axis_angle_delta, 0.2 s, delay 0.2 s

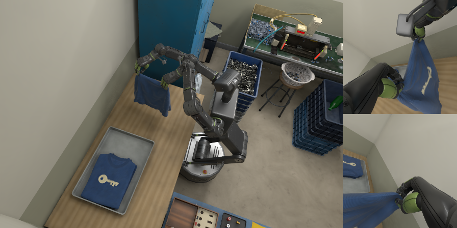R 656 -1 1236, 26 27 -93, 65 66 38, 2, tips 17 43 122, 25 61 126, 4 58 127, -13 50 121, -28 52 110. L 448 43 1237, 12 8 -99, -83 -54 -14, 0, tips 17 -47 121, 19 -61 126, 4 -59 125, -13 -53 122, -27 -54 109. Base. Camera 245 1054 2490, 7 -53 -84, -96 -27 9

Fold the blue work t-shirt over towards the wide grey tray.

right position: 0.2 0.5 -0.1; rotation: -0.52 0.85 0.09 0.1; gripper: 0.0; thumb: 0.2 2.7 -1.4; index: -0.4 -2.2 -0.9; middle: 0.0 -1.3 -0.6; ring: 0.0 0.1 0.0; little: 0.0 0.0 0.0
left position: 0.2 0.5 -0.1; rotation: -0.83 0.55 0.02 0.2; thumb: 0.2 -2.3 -1.2; index: 0.0 2.0 -0.8; middle: 0.1 0.9 -0.4; ring: 0.0 0.1 0.0; little: 0.0 0.0 0.0
base: 2.9 6.7 1.9
